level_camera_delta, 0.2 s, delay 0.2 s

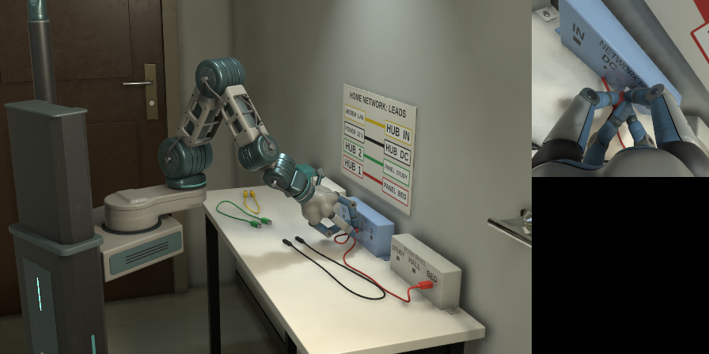R 214 613 1633, 70 68 23, 30 1 -95, 11, tips 0 -16 159, 22 0 157, 0 13 160, 12 0 137. Base. Camera 666, 0 28 96, 100 0 0

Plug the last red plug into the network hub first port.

R505503500500500500489t500505498i500500500m500491496r500500500 B500500500
